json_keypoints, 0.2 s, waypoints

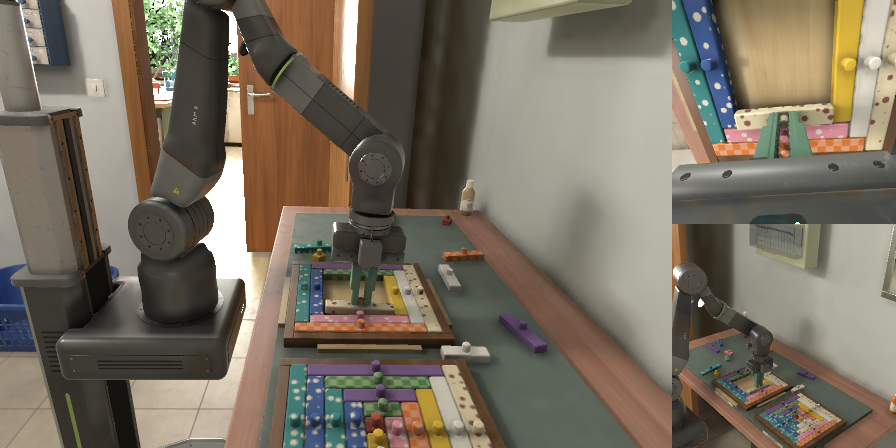R 406 -159 61, -5 0 -100, 100 -1 -5, 10. Base. Camera 326 -776 427, 5 93 -36, 100 -4 4
{"arm": {"points": [412.4, -159.8, 181.2, 391.2, -159.2, 62.1, 421.3, -159.4, 60.5]}, "base": [0.0, 0.0, 0.000]}

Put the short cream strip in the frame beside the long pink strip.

{"arm": {"points": [405.1, -160.7, 175.4, 390.2, -160.7, 55.5, 418.3, -160.8, 55.3]}}
